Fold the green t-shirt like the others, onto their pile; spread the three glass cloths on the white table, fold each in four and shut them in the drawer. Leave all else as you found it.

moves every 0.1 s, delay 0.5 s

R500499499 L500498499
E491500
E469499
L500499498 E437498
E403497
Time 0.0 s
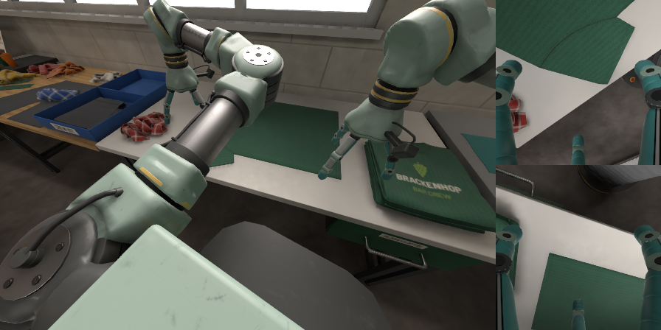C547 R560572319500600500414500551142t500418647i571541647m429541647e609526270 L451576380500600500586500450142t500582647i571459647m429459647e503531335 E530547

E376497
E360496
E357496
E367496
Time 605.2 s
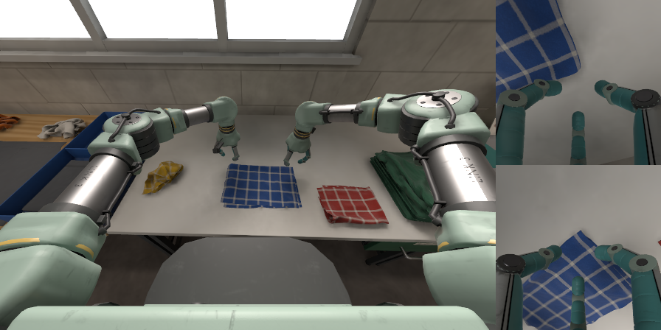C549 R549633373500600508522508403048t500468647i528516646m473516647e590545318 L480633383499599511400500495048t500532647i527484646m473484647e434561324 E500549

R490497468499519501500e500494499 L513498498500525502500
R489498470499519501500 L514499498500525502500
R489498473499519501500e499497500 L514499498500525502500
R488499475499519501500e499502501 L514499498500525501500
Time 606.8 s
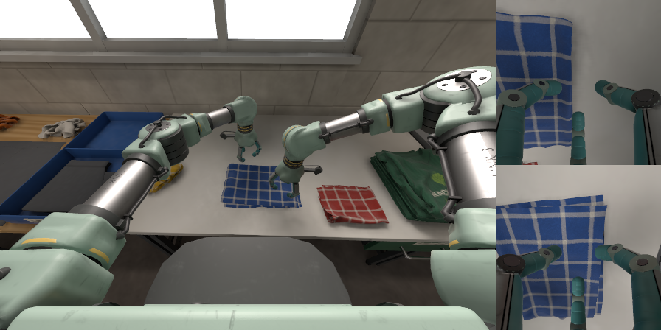C549 R534633337501600503440502420049t500468647i528516647m472516647e590536317 L499633382503600508453495588048t500532647i528484646m472484647e450567324 E500549

R470509492499516500500 L520508491500522501500
R476507494499513501500 L516507492500517501500
R485504496 L509503494500510501500
R492502498 L504501496500505500500
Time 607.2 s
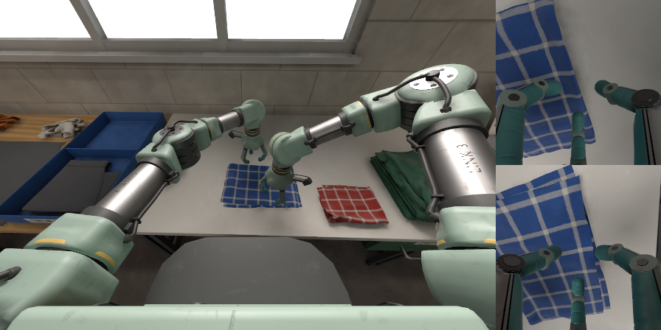C549 R524636333500600501424501435049t500468647i528516647m472516647e580537320 L506636380504600506480495598048t500532647i528484646m472484647e458569323 E500549

hold
hold
hold
hold
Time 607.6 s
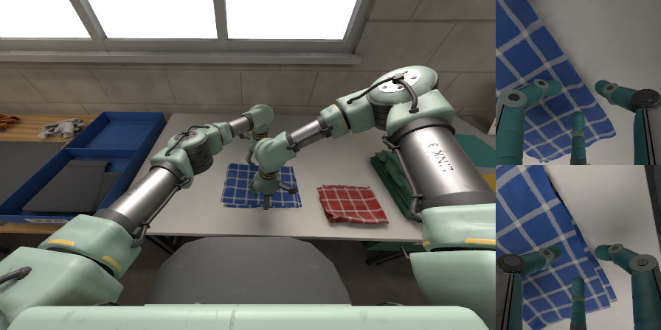C549 R515640331500600499413500451049t500468647i528516647m472516647e570539323 L514640378504600504505496600048t500532647i528484646m472484647e466571321 E500549

hold
hold
L498497497
hold
hold
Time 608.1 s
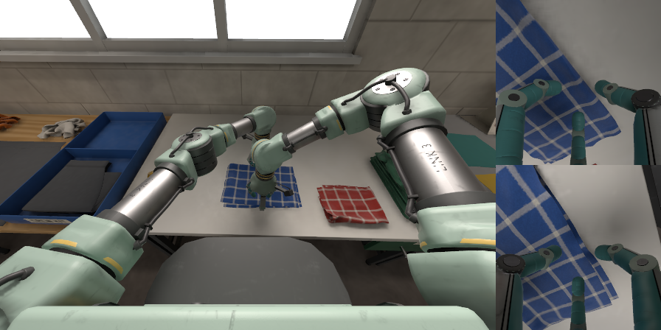C549 R513641330499600499411499454049t500468647i528516647m472516647e569539324 L515640377504600504510496599048t500532647i528484646m472484647e468572321 E500549

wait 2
R499505500 L498504497
R499511500 L498511498
R499517501e500519502 L498516498
R499518501e502525502 L498518498
R499515501e504525501 L498515498
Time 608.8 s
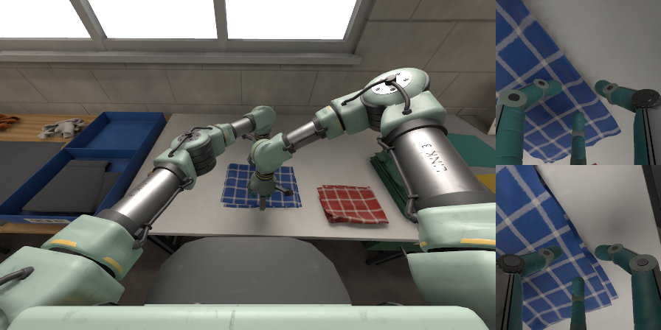C549 R513641330499600499411499453049t500468647i528516647m472516647e569539324 L515640377504600504510496599048t500532647i528484646m472484647e467572321 E500549

R499511500 L498511498e511503496
R499508499 L498507497e510503497
R500505499 L499504497e510500496
hold
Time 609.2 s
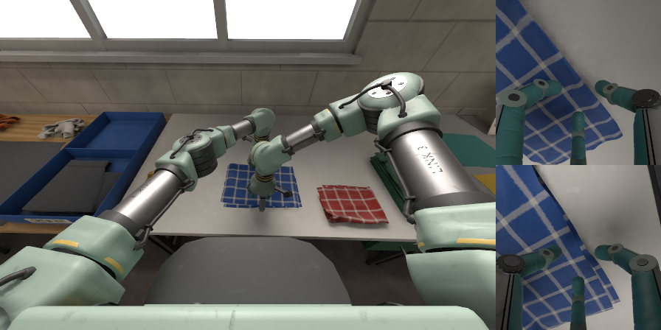C549 R513643331499600499411499453049t500468647i528516647m472516647e568542324 L514643377504600504510496599048t500532647i528484646m472484647e468573320 E500549

R500502498
Li500500501
hold
hold
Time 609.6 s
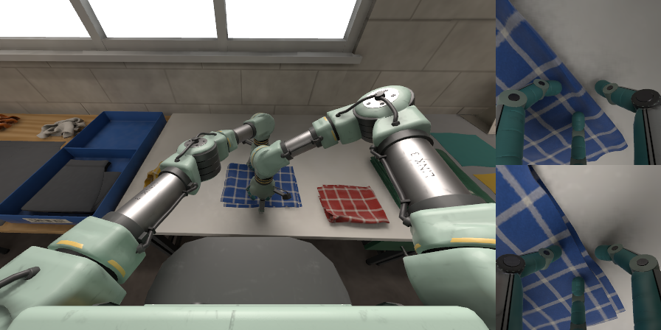C549 R512648331499600499412499453048t500468647i528516647m472516647e569548324 L514647377504600504510496599048t500532647i528484646m472484647e470575319 E500549

R500502499t500505500i496498500m504498500 Lt500494500i496502501m504502500
R500502500 L499500496
Rt500505500i496498500 Lt500494500i496502500m504502500
R500502500t500504500i496498500m504498500 L498500495t500494500i496502500m504503500
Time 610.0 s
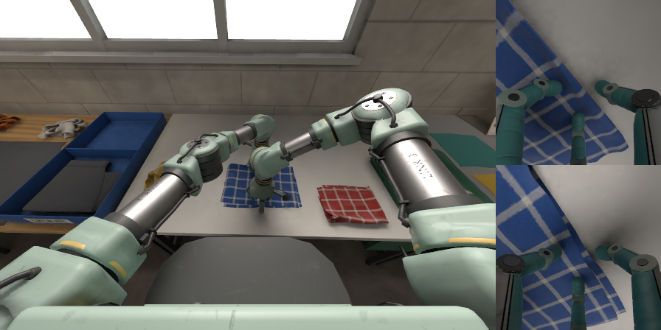C548 R512649332499600500411499453048t500468647i528516647m472516646e569549325 L514649378504600504510496599048t500532647i528484646m472484647e471575319 E500549

Rt500504500i496498500m503498500 Lt500494500i496502500m504503500
R500501500t500504500i496498500m503498500 L498500495t500494500i496502500m504503500
R500501500t500504500i496497500m503498500 Lt500494500i496502501m505502500
R500501500t500504501i496497500m503498501 L499500495t500494500i496502501m505502500
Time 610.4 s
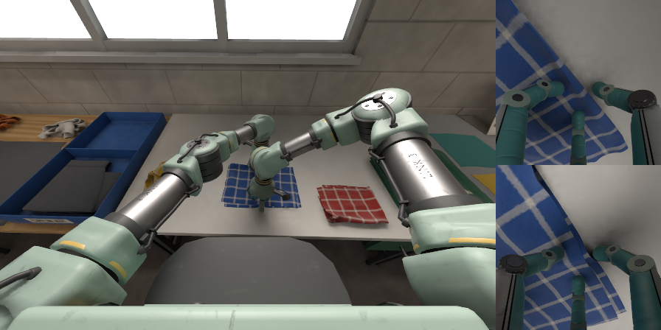C548 R512649332500600500411499453041t500472646i525515647m475515646e569549325 L514648377503600504510496599040t500527647i525486647m475486647e471575319 E500549

R500501500t500503501i496497500m503498501 Lt500494500i496501501m505502500
R500501501t500504501i496498500m503498501 L499500495t500494500i496502500m505503500
R500502501t500505500i496498500m504497500 Lt500494500i495502500m505503500
R500502501t500505500i496498500m504497500 L499500496t500494500m505503500
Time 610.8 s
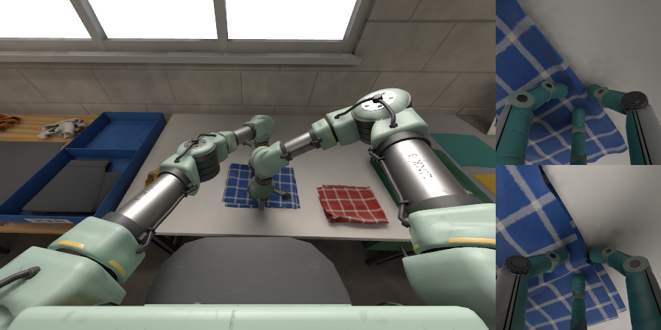C549 R513649332500600500411499453032t500477646i521512647m479513646e569549325 L514649377504600504510496599028t500520647i520489646m479489647e469575320 E500549

Rt500505500i495497500m504497500 L499500496t500494499i496502500m505503499
R500502500t500504500i495497500m504497500 L499500495t500494499i496502500m505503499
R500502500t500504500i495497500m504497500 Lt500494499i496502500m505503500
R500502501t500499500i495497500m504497500 L498500495t500494500i496502500
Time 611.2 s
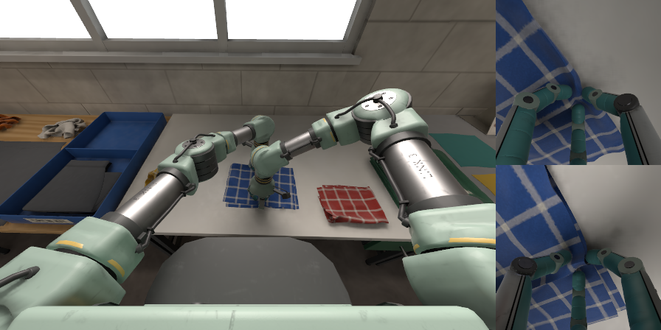C549 R512649333499600499411499453021t500483647i516509647m483511647e569549325 L514649376504600504510496599014t500512647i515492646m485492647e468576320 E500549

Rt500499500i494497499m500499500 Li495502500m505503500
R500502501i494496499 L498500496t500499499i494503500m506504499
Ri493496499 Lt500499498i494504499m503502498
R501502500i493496499 Lt500489495i491505495m510506494
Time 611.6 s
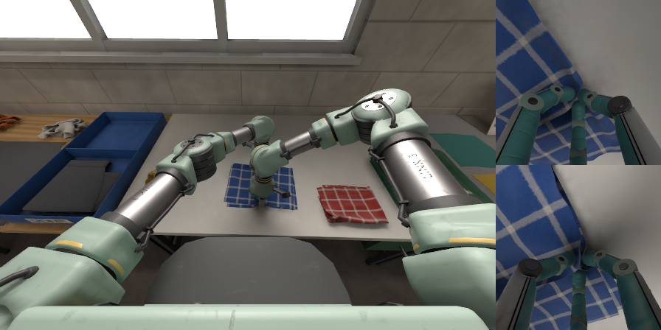C549 R512649334499600499411499453013t500487647i512507647m486509647e569549325 L514649375504600504510496599006t500507647i512494647m489494647e467576320 E500549

Ri493496499 Lt500479489i481510486m521511486
Rt500505498i493496495m505496497 L499501498t500472483i472515477m530516477
Rt500514493i482490487m517490490 Lt500472481i470518475m531518474
Rt500522488i473484477m526484482
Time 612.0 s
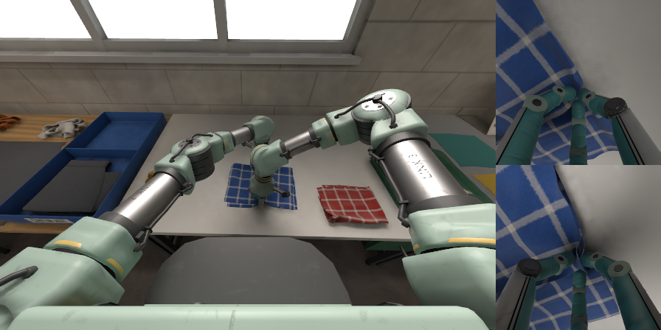C548 R512649334499600499411499454010t500486647i508505648m487509647e569549325 L514648375504600504510495599004t500508649i510495648m490495649e466576321 E500549

Rt500523486i471483474m528484479
Rm527484480
hold
hold
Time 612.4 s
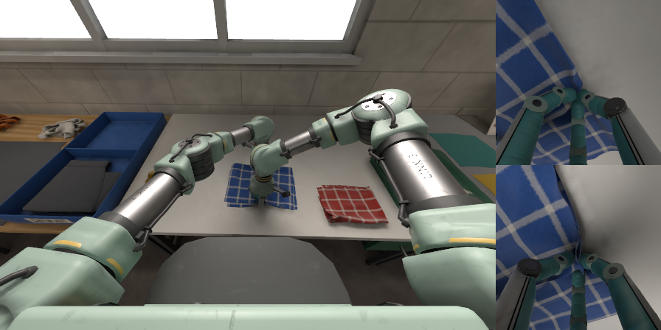C548 R513649335499600499411499453007t500487646i505503648m487508646e569549325 L514648375504600504510496599002t500505648i509494647m491494648e465576321 E500549

R499498499 L499497497
R500494499 L499493497
R499487499 L499486498
R499481498 L498480498
R499477498 L499476498
R499476498 L499474497
R500475499 L499475498
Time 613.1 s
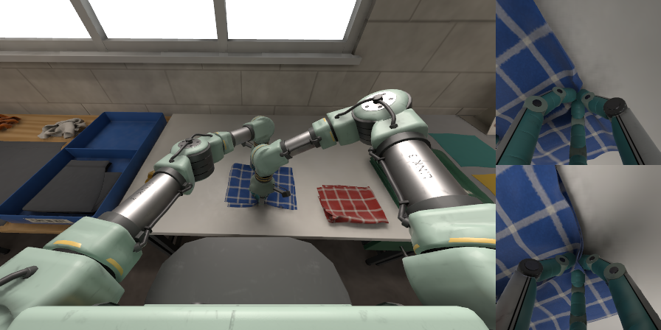C549 R513648335499600499411499454004t500488646i504503647m489506645e569549325 L514648374504600504510496599002t500505648i509494647m492494647e465576321 E500549

R500476499 L498476498
R500479499 L499479498
R499484499 L499483498
R499489498 L499489498
